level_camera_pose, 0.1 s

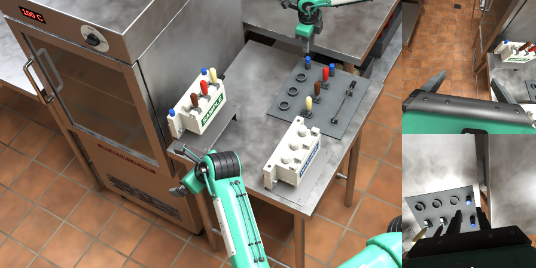R 164 1434 1399, 0 100 0, 50 0 86, 36. L -214 1231 778, -49 77 42, 65 0 76, 110. Camera 2398, -12 80 59, 99 15 0
R541858600500600500550500586036 L447808445451577542565500576110

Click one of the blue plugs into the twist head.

R541861600 L447808444
